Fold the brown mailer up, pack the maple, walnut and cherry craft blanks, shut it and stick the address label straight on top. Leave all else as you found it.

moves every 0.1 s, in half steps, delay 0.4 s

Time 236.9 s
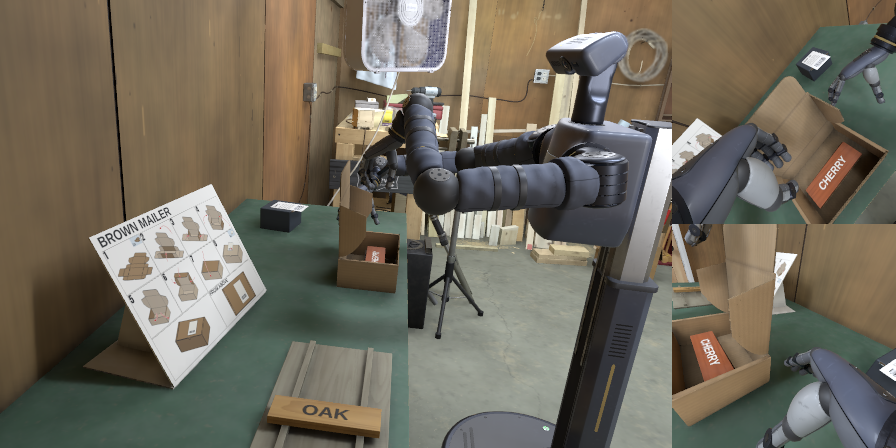C518 R524619634520582446411492454096t515488623i521606624m504607625r487607622l472605602e611574675 L530567578509599496593490465025t515473624i521433625m504433626r487432622l472431609e552547499

R497512429 L430504510e504482520
R507508447 L443532507
R519504470 L467554505
R525502486 L487562503
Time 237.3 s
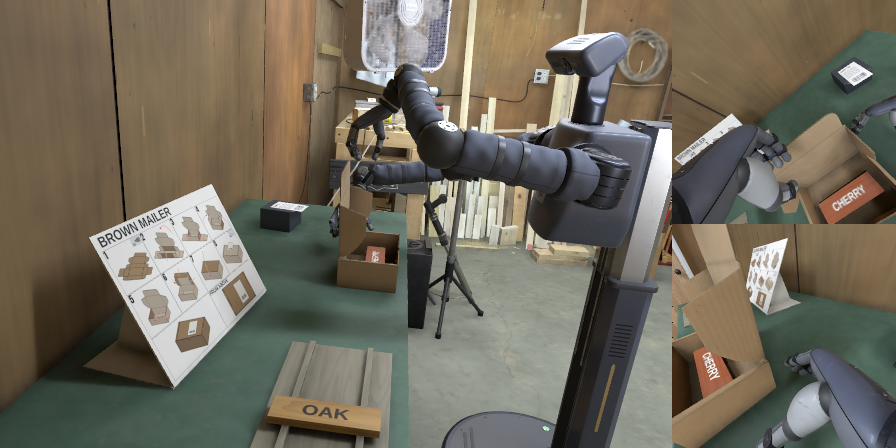C518 R520623624533571437411500454096t515488623i521606624m504607625r487607622l472605602e602577666 L518552582506600499599494485025t515473624i521433625m504433626r487432622l472431609e553529504

R516500497 L497552500
L502540499
L500536500
R500500500 L499530498
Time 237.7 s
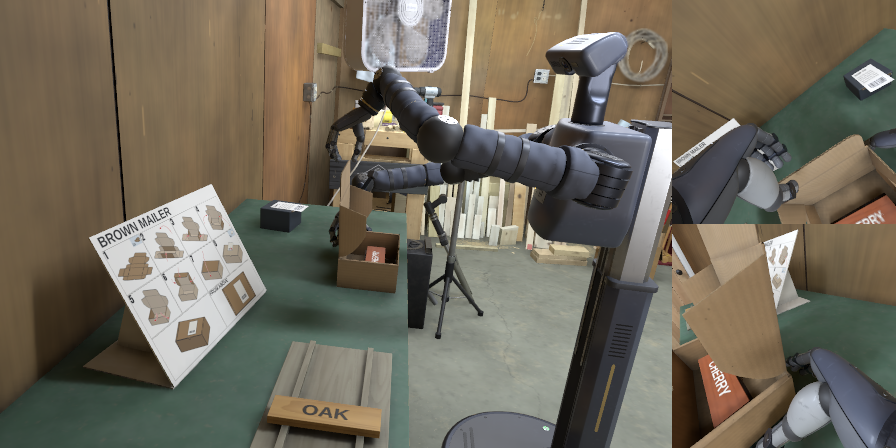C518 R523625615533571437411501454096t515488623i521606624m504607625r487607622l472605602e605579668 L508562584506600499599494487025t515473624i521433625m504433626r487432622l472431609e553533506

hold
hold
hold
hold
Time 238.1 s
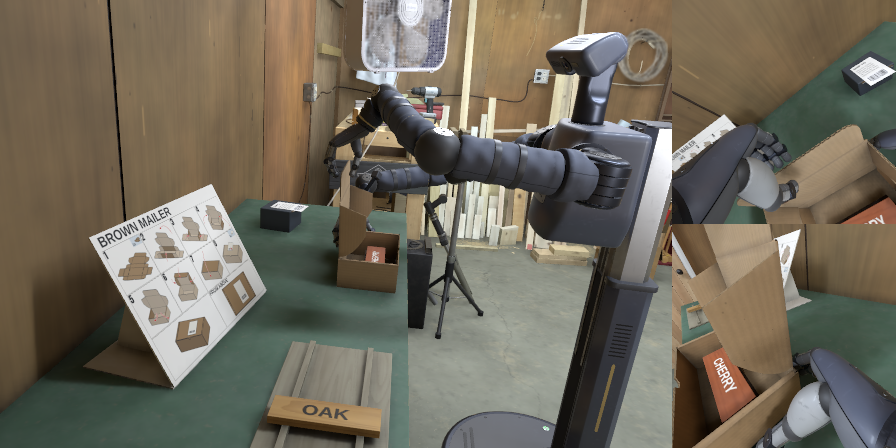C518 R523625614533571437411501454096t515488623i521606624m504607625r487607622l472605602e605579668 L508569584506600499599494486025t515473624i521433625m504433626r487432622l472431609e552538505

hold
R503500500 L503498500
R503498500 L506498500
hold
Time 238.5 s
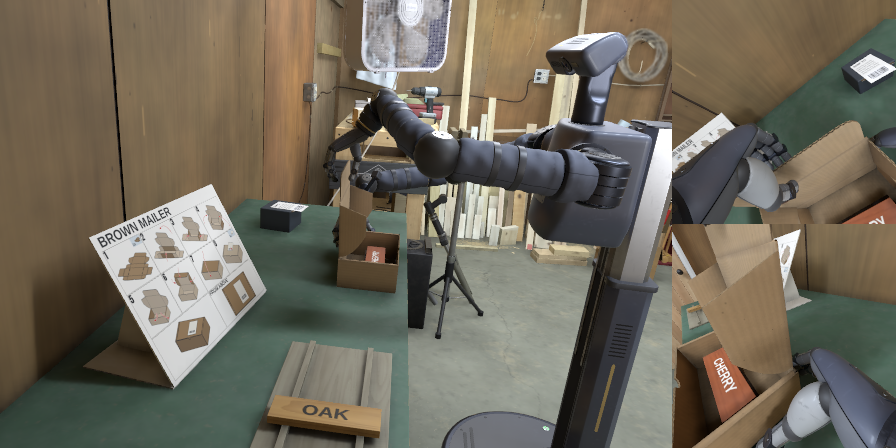C518 R523625614533570437411501454096t515488623i521606624m504607625r487607622l472605602e605579668 L508570583505600499599494486025t515473624i521433625m504433626r487432622l472431609e552538504

hold
L499500498
hold
Lt500495500i500505500m500506500r500506500l500505500
hold
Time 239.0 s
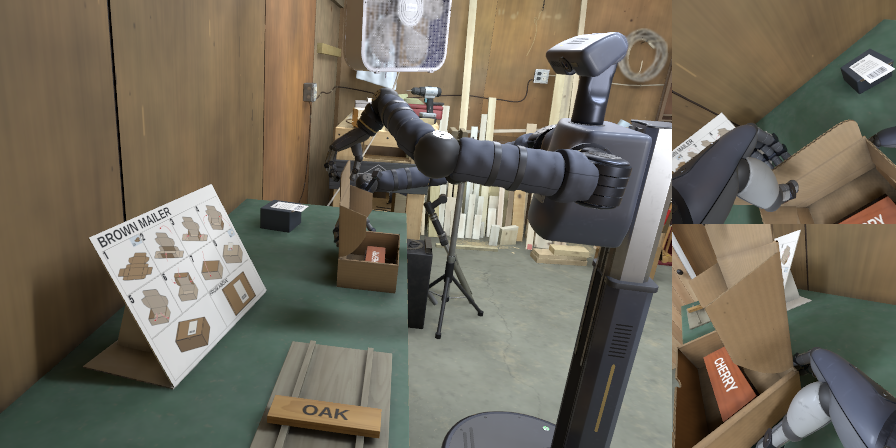C518 R524625615533570437411501454096t515488623i521606624m504607625r487607622l472605602e605579668 L508569584505600499599495486025t515473624i521433625m504433626r487432622l472431609e552538504

Lt500495500i500505500m500506500r500506500l500505500
Lt500496500i500505500m500506500r500506500l500505500
Lt500496500i500505500m500506500r500506500l500505500
Lt500496500i500506500m500506500r500506500l500505500
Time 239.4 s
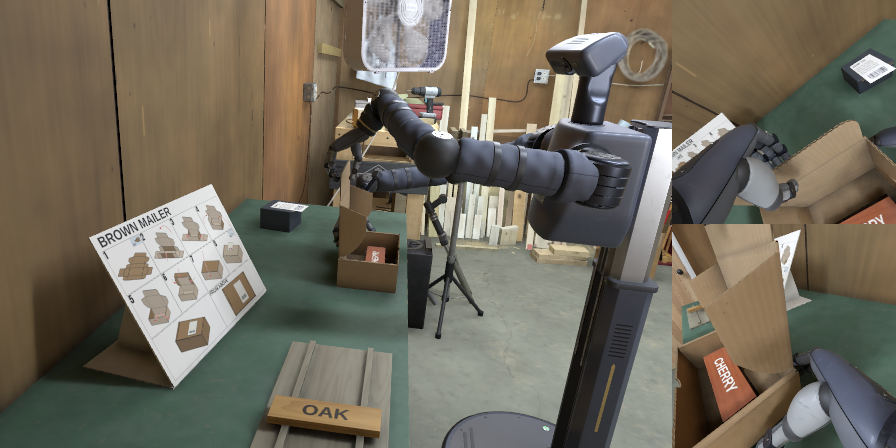C518 R524625615533570437411501454096t515488623i521606624m504607625r487607622l472605602e605579668 L508569583505600499599494486018t515470624i521436626m504438626r487437622l472435609e552538504

Lt500496500i500506500m500506500r500506500l500505500
Lt500496500i500506500m500505500r500505500l500505500
Lt500495500i500506499m500503499l500505500
Lt500496499i500503499r500506499l500507500
